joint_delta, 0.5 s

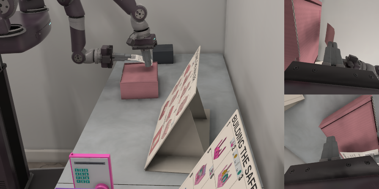R joints -14 51 30 56 2 34 -55, 572 -57 150, 14 6 -99, -92 39 -10, 0. L joints -30 48 82 53 27 -89 -89, 485 60 142, 100 -5 -8, 8 -1 100, 0. Torso joints 813. Base. Camera 564 -1489 666, -2 91 -42, 100 -1 -5

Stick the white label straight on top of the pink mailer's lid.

R500500500500501500499500 L421644430408579519500499 B500500500
